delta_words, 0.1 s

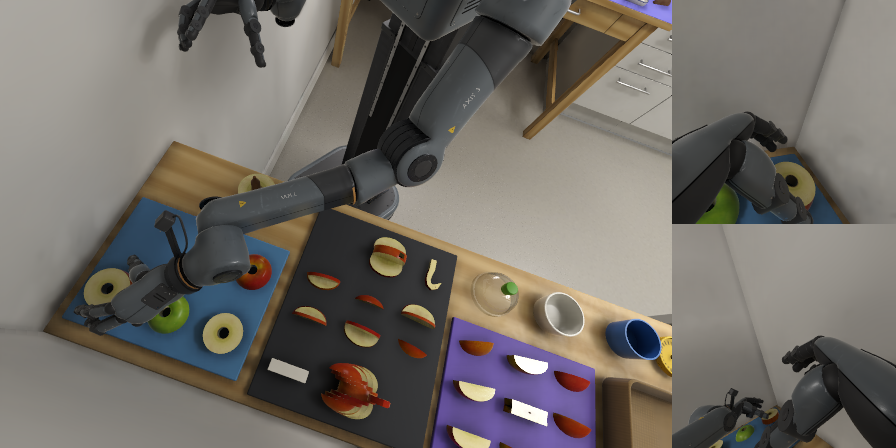R -125 410 479, 3 37 -93, -88 -44 -20, 96, tips 17 -13 122, 29 106 123, 6 107 125, -18 107 121. L -297 595 107, -73 62 28, 43 9 90, 88, tips 17 5 124, 28 -99 125, 6 -99 125, -13 -40 66. Base. Camera 660, 14 92 38, 99 -15 0

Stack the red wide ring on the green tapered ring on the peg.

R right 1 tipaway 0 L left 1 down 2 near 2 tipaway 0 close 1t500500499i500501500m500500500r500500500 B500500500
